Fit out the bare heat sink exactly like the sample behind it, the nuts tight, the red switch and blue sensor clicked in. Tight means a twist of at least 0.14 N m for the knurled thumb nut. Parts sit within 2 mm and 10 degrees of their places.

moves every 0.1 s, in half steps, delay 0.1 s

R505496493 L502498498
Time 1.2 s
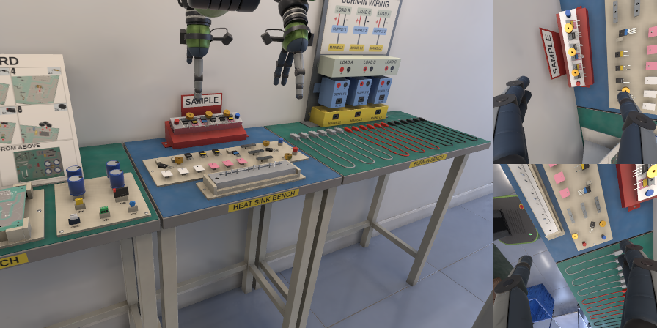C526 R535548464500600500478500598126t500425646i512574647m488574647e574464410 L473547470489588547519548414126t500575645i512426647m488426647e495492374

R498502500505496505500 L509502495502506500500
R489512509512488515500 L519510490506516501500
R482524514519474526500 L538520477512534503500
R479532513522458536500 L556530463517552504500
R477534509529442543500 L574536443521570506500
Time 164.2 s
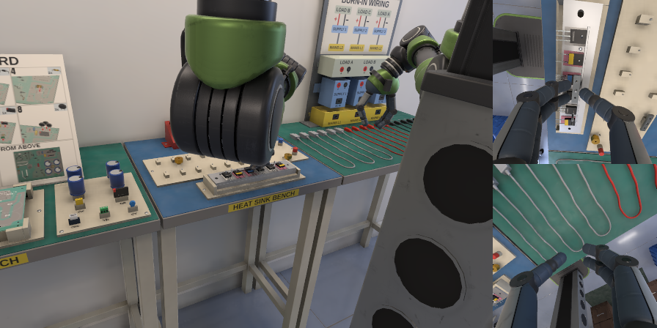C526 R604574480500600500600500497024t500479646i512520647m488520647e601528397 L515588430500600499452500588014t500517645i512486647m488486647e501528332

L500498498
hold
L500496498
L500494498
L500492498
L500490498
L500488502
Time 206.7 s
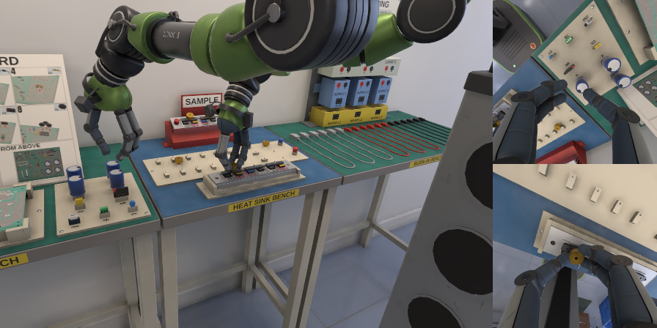C526 R501587423502600501568498573012t500485645i512513646m488514647e588501404 L441574402500600500404500528024t500521646i512480647m488480646e519504337

R502498500500622504500
R502500500500612504500
R502500500502596504500
R500498500502566504500
hold
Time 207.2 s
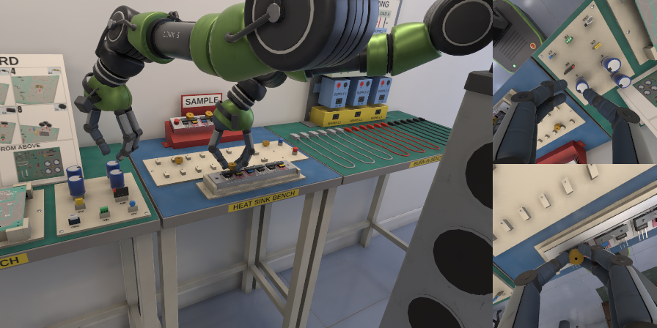C526 R501587423502600500600498498012t500485645i512513646m488514647e596503399 L441574402500600500404500528024t500521646i512480647m488480646e519504337

hold
Rt500504499i500498499
hold
Rt500503500i500498500m500497499
R502498500500496500500t500501500i500499500m500499500
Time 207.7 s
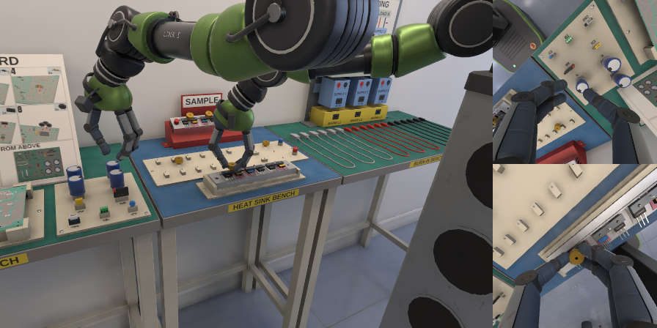C526 R501587423501600500599499489012t500485645i512514647m488514647e597503398 L441573402500600500404500528024t500521646i512480647m488480646e519504337

R502496500500486500500t500499500i500501500m500501500
R504498498500458500500t500498500i500502500m500502500
R502498498500428500500t500496500i500503500m500503500
R502496498500404500500t500496500i500504500m500504500
R500496498498386502500t500495499i500504499m500505499
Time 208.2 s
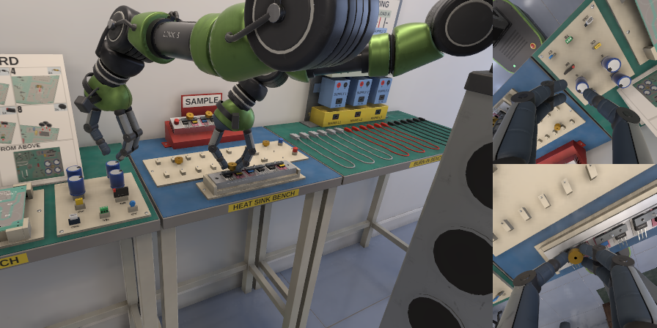C526 R501587423501600501597498524019t500481646i512517647m488517647e595503400 L441574402500600500404500528024t500521646i512480647m488480646e519504337

R502496496498374502500t500498499m500503499
R500496498498368502500t500499500i500502500
R502496498498368500500
R502498498498368500500
R504498498500368498500
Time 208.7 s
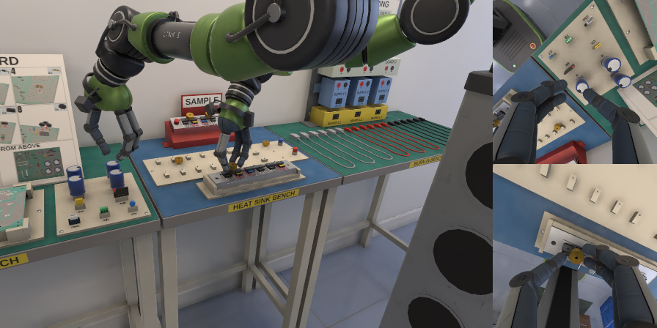C526 R501587422499600501535500594024t500479646i512520647m488520647e582498407 L441574402500600500404500528024t500521646i512480647m488480646e519504337

R506498499500366498500
R506496499500366498500
R506496499500366498500
R506498501500368498500
R506498501502368498500
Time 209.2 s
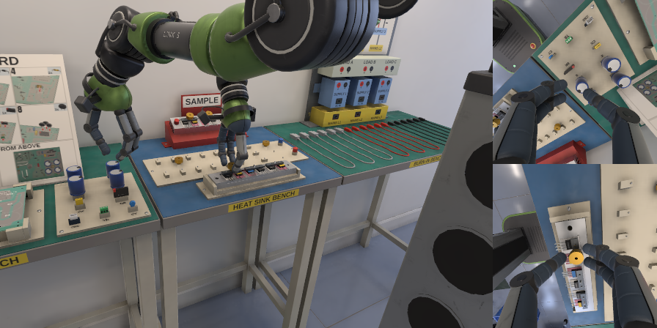C526 R501587422498600500441499580024t500479646i512520647m488520647e563489411 L441574402500600500404500528024t500521646i512480647m488480646e519504337

R506498501502368498500
R506496501504366498500
R504498502502366498500
R504498504502366500500
R502498504502366500500
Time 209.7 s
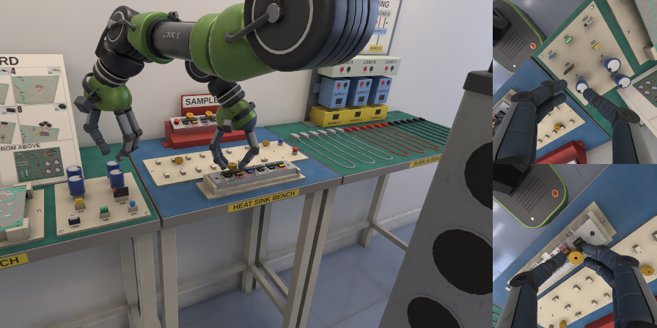C526 R502587423499600498400499494024t500479646i512520647m488520647e557485406 L441574402500600500404500528024t500521646i512480647m488480646e520504337

R502498502504368500500
R502498502504368500500
R502498502502368502500
R502498502502366502500
R500498502502366502500
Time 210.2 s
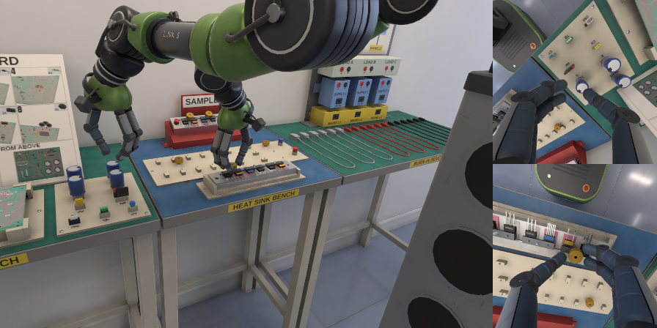C526 R502587423501600498451499413024t500479646i512520647m488520647e571495399 L441574402500600500404500528024t500521646i512480647m488480646e519504337

R500498500502366502500
R500500500502368502500
R500500498500368504500
R500498498500368504500
R500498498500372504500
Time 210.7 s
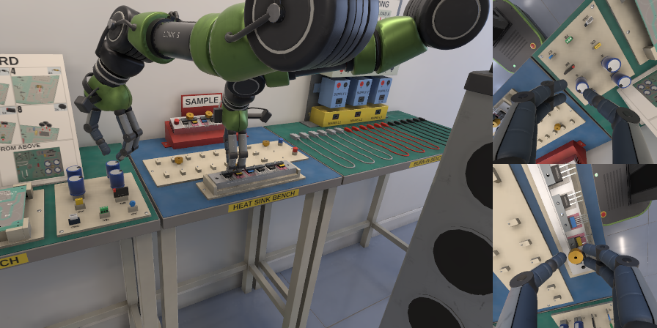C526 R501587423502600499546498411024t500479646i512520647m488520647e589501397 L441574402500600500404500528024t500521646i512480647m488480646e519504337

R500498498500382504500
R500498500498394504500
R498498500498424504500
R498498502500458504500
hold
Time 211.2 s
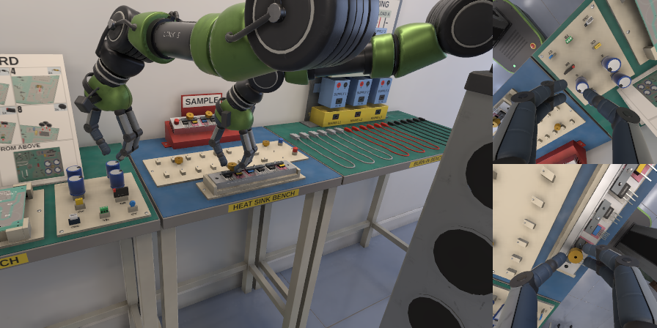C526 R501587423501600500592499462024t500479646i512520647m488520647e596503398 L441574402500600500404500528024t500521646i512480647m488480646e519504337

hold
hold
Rt500502500i500498500m500499500
Rt500505500i500495500m500495500
Rt500505500i500495500
Rt500505500i500495500m500495500
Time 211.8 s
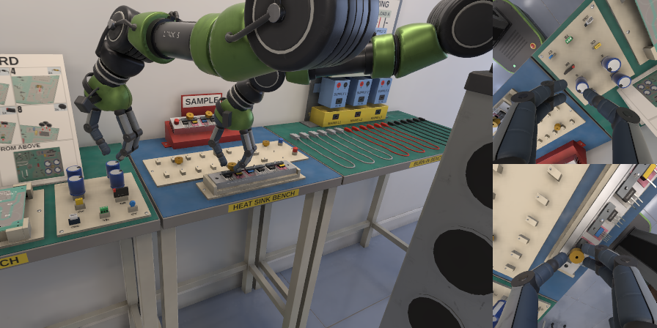C526 R501587423501600500593500463018t500482646i512517647m488517647e597503398 L441574402500600500404500528024t500521646i512480647m488480646e519504337

Rt500505500i500499500m500495500
Rt500501500i500499500m500499500
Rt500504498i500496498m500497499
Rt500503498
Rt500504499i500495499m500496499
R502498500500514500500t500504499
R502498500500532500500
R504498500500562500500
R502498500500586500500
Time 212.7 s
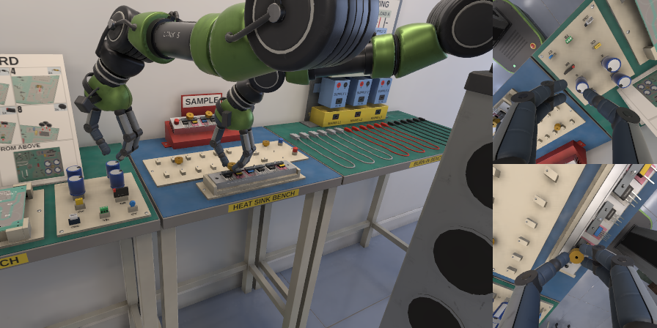C526 R501587423501600500588499453014t500484646i512515647m488515647e596503397 L441573402500600500404500528024t500521646i512480647m488480646e519504337

R502498500500606500500
R502498500502618500500t500506498
R504498500502626500500
R504498500502630500500
R504498500502630500500
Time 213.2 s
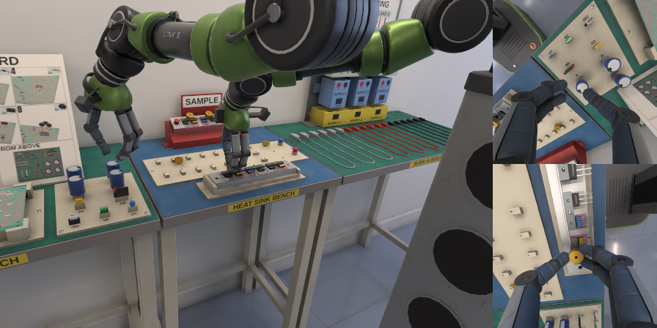C526 R501587423500600499526499403014t500484646i512515647m488515647e585500397 L441574402500600500404500528024t500521646i512480647m488480646e519504337

R504498500502630498500
R504498498502630498500
R504498498500632498500
R504498498500632498500
R504498498498630498500
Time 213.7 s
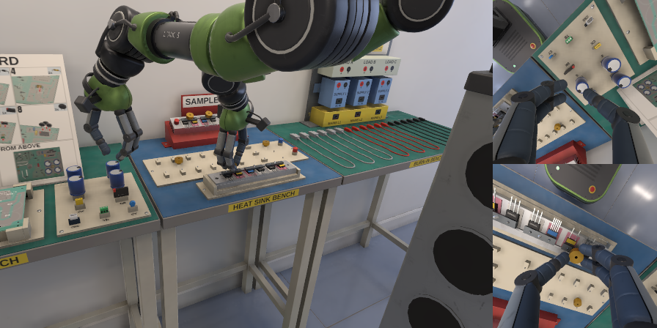C526 R502587423499600500434499425014t500484646i512515647m488515647e566492400 L441574402500600500404500528024t500521646i512480647m488480646e519504337

R504498498498630498500
R504498498498630498500
R504498496498630498500
R504498496498630500500
R502498496498632500500
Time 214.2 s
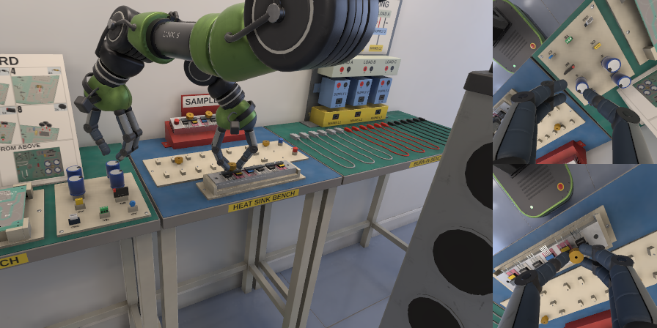C526 R502587423500600501401499512014t500484646i512515647m488515647e556484408 L441574402500600500404500528024t500521646i512480647m488480646e519504337

R502498498498632500500
R502498498496630500500
R502498498496630502500
R502498498498630502500
R500498498498632502500
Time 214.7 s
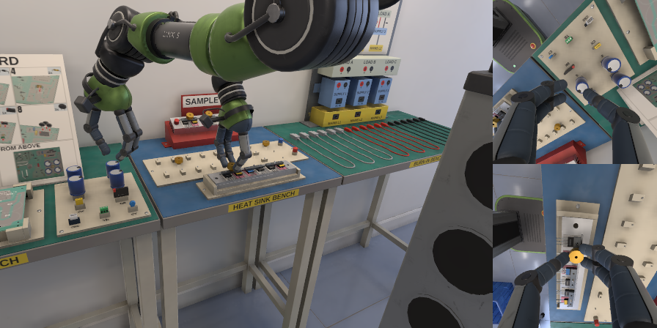C526 R502587423500600501454499589014t500484646i512515647m488515647e567491411 L441574402500600500404500528024t500521646i512480647m488480646e520504337

R500498498498632502500
R500498498498632504500
R500498498498630504500
R500498500500630504500
R500498500500630504500
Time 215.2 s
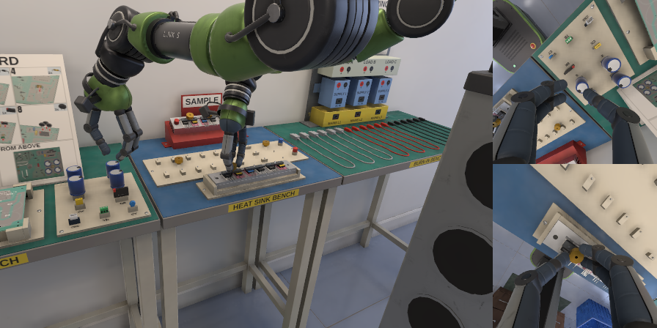C526 R501587423501600501547499588014t500484646i512515647m488515647e585500406 L441574402500600500404500528024t500521646i512480647m488480646e519504337

R500498500500632504500
R502498500500626504500
R502498500500618504500
R502498500500606504500
R500498500500576504500
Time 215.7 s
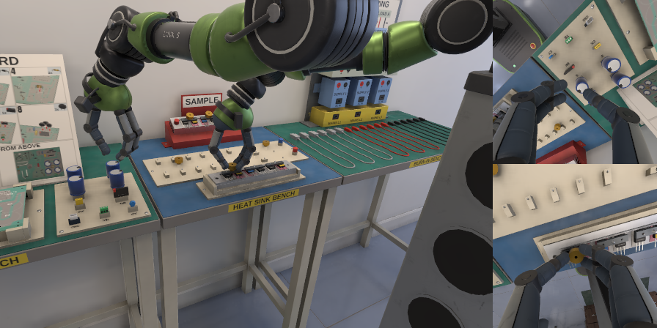C526 R501587423502600500599498514014t500484646i512515647m488515647e596503399 L441574402500600500404500528024t500521646i512480647m488480646e519504337

hold
hold
Rm500496498
hold
Rt500504498
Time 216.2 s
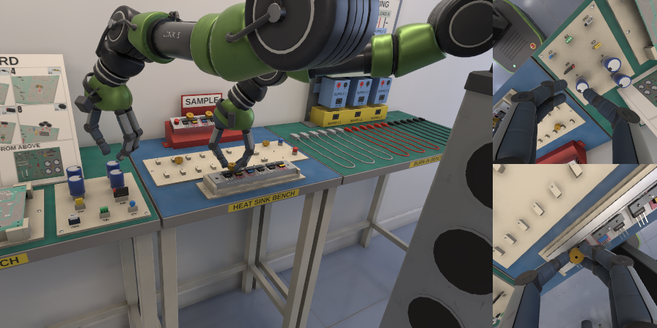C526 R501587423501600500599499489014t500484646i512515647m488515647e597503398 L441574402500600500404500528024t500521646i512480647m488480646e519504337

R502498500502498500500t500502500i500499500m500498500
R502498500500490500500t500499500i500501500m500501500
R504498498500464500500t500498500i500502500m500502500
R504500498500434500500t500497500i500503500m500503500
R502500498500408500500t500496500i500504500m500505500
R500498498500390502500t500496500i500504500m500504500
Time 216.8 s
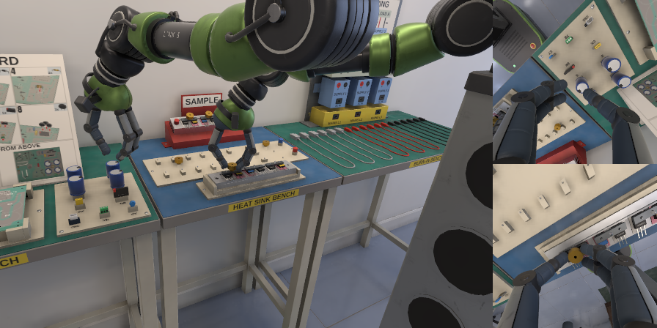C526 R501587423501600501598498521020t500481646i512518647m488518647e595503400 L441574402500600500404500528024t500521646i512480647m488480646e519504337

R500496498498376502500m500502500
R502498498498370502500t500499499i500501499
R502498498498366500500
R502498498498366500500
R504498498498366498500
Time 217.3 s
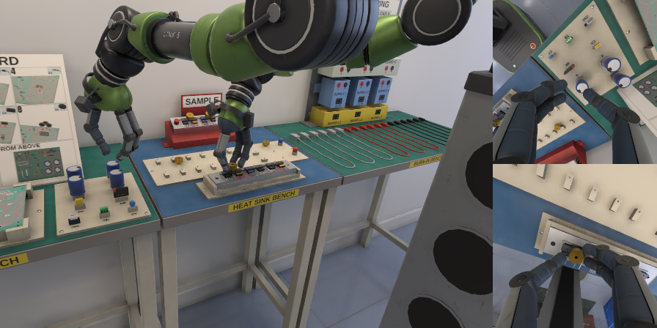C526 R501587422499600501539499592025t500479645i512520647m488520647e582499407 L441574402500600500404500528024t500521646i512480647m488480646e519504337

R504498500500368498500
R506498499500368498500
R506496501500368498500
R506496501500366498500
R506496501502366498500
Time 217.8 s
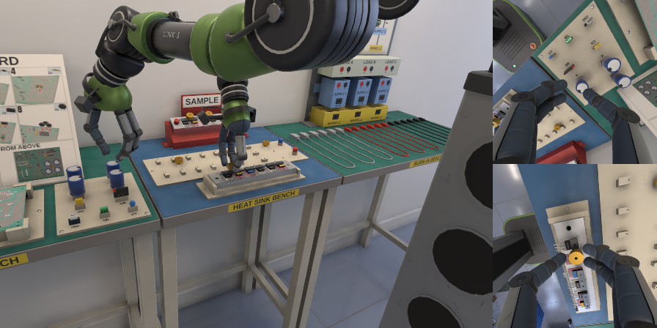C526 R502587423498600500444499583025t500479645i512520647m488520647e564489411 L441574402500600500404500528024t500521646i512480647m488480646e519504337

R506498501502366498500
R506498501502368498500
R504498502502368498500
R502498502502368500500
R502498502502366500500
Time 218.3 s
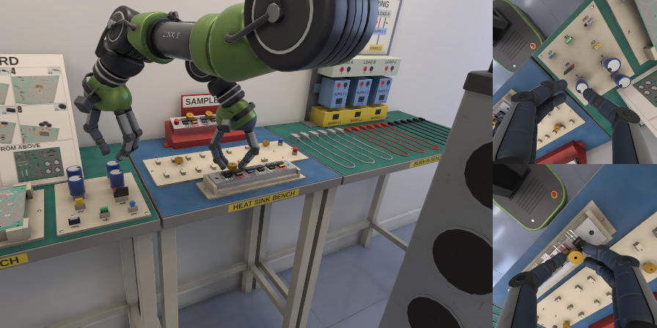C526 R502587423499600498400499498025t500479645i512520647m488520647e556485407 L441574402500600500404500528024t500521646i512480647m488480646e520504337

R502498502502366500500
R502498502504366502500
R502498502504368502500
R502498502502368502500
R500498502502368502500
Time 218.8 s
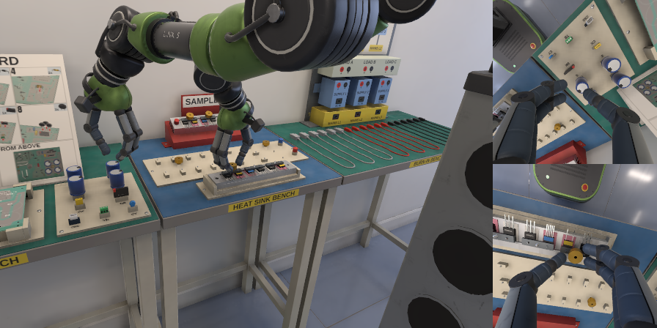C526 R502587423500600498447499415025t500479645i512520647m488520647e570494399 L441574402500600500404500528024t500521646i512480647m488480646e519504337

R500500500502366502500
R500500500502366502500
R500498498500366502500
R500498500500368504500
R500498498500372504500
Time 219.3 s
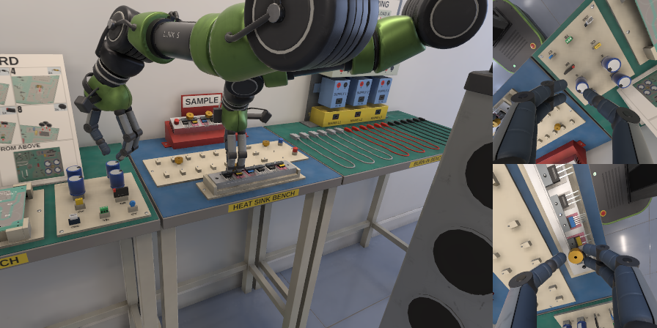C526 R501587423502600499543498410025t500479645i512520647m488520647e588501397 L441574402500600500404500528024t500521646i512480647m488480646e519504337

R500498498500382504500
R500498498498392504500
R498498500498416504500
R500498502500450504500
hold
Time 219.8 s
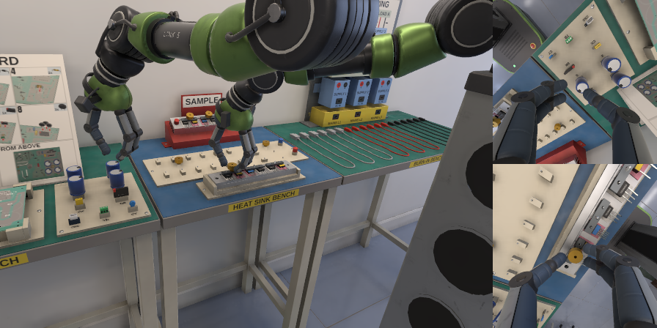C526 R501587423501600500592499461025t500479645i512520647m488520647e596503398 L441574402500600500404500528024t500521646i512480647m488480646e519504337

hold
hold
hold
Rt500504501i500495500m500494500
hold
Rt500504500i500495500
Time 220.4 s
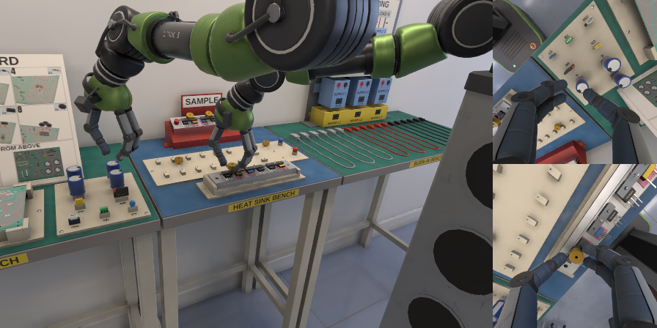C526 R501587423501600500593499463019t500481646i512517647m488517647e597503398 L441574402500600500404500528024t500521646i512480647m488480646e519504337

Rt500506500i500495500m500494500
Rt500506500i500495500m500499500
Rt500503500i500498500
Rt500503498i500498499m500496498
Ri500497498m500495498
R502498500500510500500
R502498500500528502500
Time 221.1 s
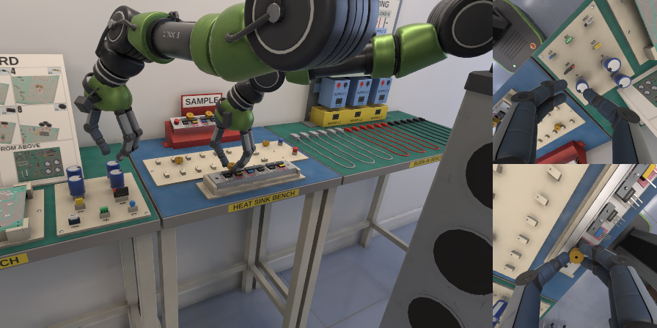C526 R501587423501600500593499463013t500484645i512515647m488515647e597503398 L441574402500600500404500528024t500521646i512480647m488480646e519504337

R502498500500556500500i500498499
R502498500500582500500
R502498500500602500500
R502498500502616500500
R502498502502626500500
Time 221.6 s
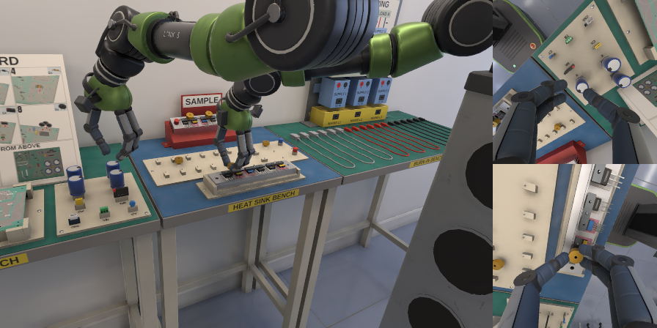C526 R501587423501600499563499422013t500484645i512514646m488514647e591502397 L441574402500600500404500528024t500521646i512480647m488480646e519504337

R502498502502630500500t500504499m500498499
R504498500502630500500m500497499
R504498500502630500500t500504499i500498500
R504498498500630500500
R504498498500630500500
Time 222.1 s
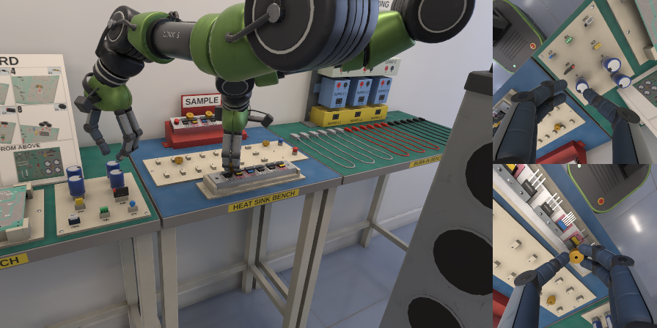C526 R502587424500600500471500404013t500485645i512514646m488514647e574496398 L441574402500600500404500528024t500521646i512480647m488480646e519504337

R504498498500630498500
R504498498498630498500
R504498498498630498500
R504498498498630500500
R504498496498630500500
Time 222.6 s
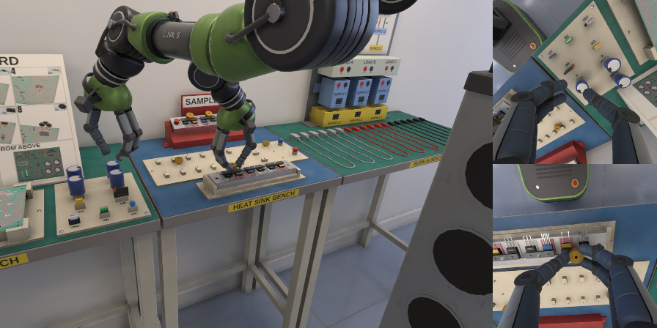C526 R502587423499600500405500470012t500484645i512514646m488514647e558487405 L441574402500600500404500528024t500521646i512480647m488480646e519504337

R502498496498630500500
R502498496496632500500
R502498496496632500500
R502498496498630500500
R500498498498630500500i500498499m500497499
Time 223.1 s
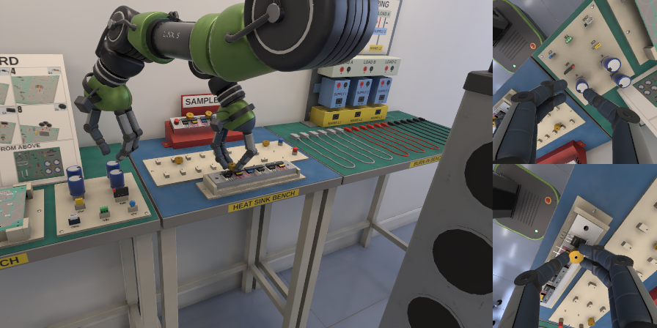C526 R502587423500600501422500562012t500484645i512514646m488514647e560487411 L441574402500600500404500528024t500521646i512480647m488480646e520504337

R502498498500630502500t500503499m500498499
R502498498500630502500
R502498498500628502500
R500498500498628502500m500497499
R500498500498630502500
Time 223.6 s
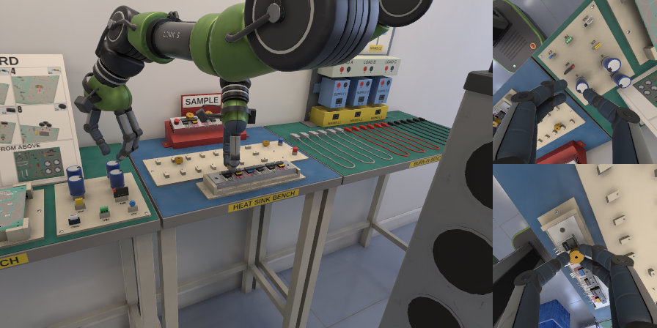C526 R501587423500600501507499600013t500485645i512514646m488514647e577496409 L441574402500600500404500528024t500521646i512480647m488480646e519504337

R500498500500630502500t500504498m500496499
R502498500500630502500
R502498500502630502500
R502498502502626502500i500497499
R502498502502616502500
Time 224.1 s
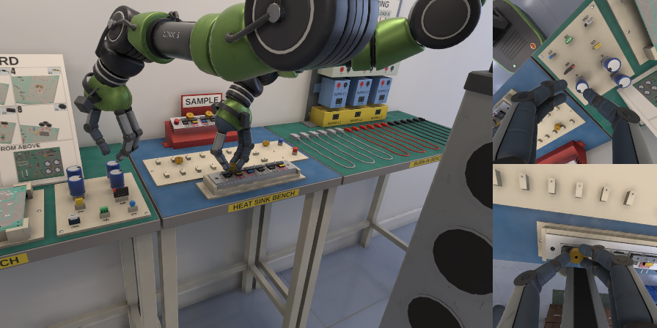C526 R501587423502600500587499550012t500485645i512514646m488514647e593502401 L441574402500600500404500528024t500521646i512480647m488480646e519504337

R502500502502608502500
R500498500502580504500
R500498500502546504500
hold
Rt500503499i500498499m500498499
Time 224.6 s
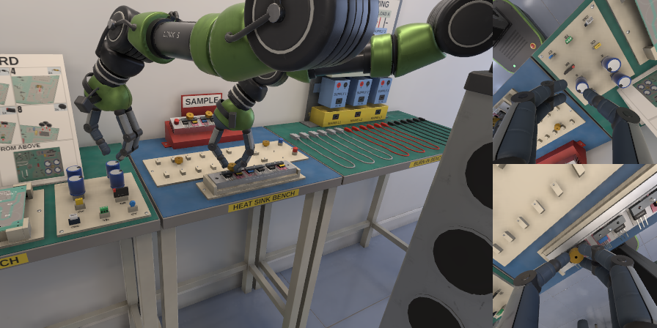C526 R501587423500600499599500490012t500484645i512513646m488514647e597503398 L441574402500600500404500528024t500521646i512480647m488480646e519504337

Ri500499499
R502498500502500500500i500499500
R502498500502498500500t500501500i500499500m500499500
R502498500502492500500t500499500i500499500m500499500
R502498500500470500500t500498500i500501500m500501500
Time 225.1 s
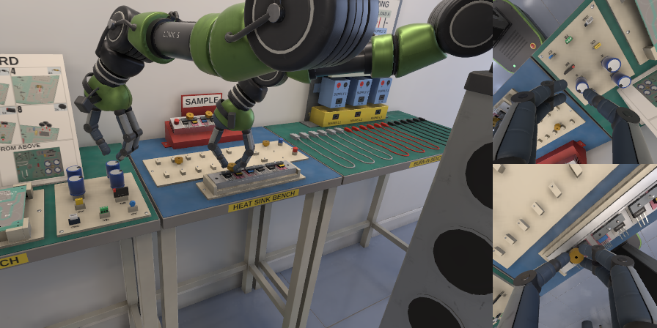C526 R501587423500600500599500489013t500484645i512514646m488514647e597503398 L441574402500600500404500528024t500521646i512480647m488480646e519504337

R504500498500440498500t500497500i500503500m500503500
R502498498500412500500t500496500i500504500m500504500
R502498498500392500500
R500498498498378502500
R502498498498370500500i500502500m500503500
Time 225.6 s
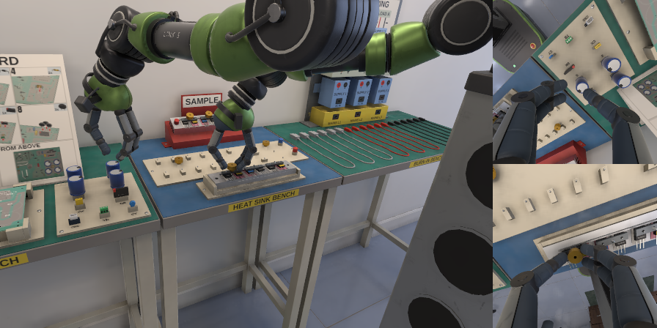C526 R501587423501600501591498542021t500480645i512518646m488518647e592502402 L441574402500600500404500528024t500521646i512480647m488480646e519504337

R502498498498368500500m500502500
R502498498498366500500
R504498498498366500500i500501500
R504498500498366498500
R506496499500368498500
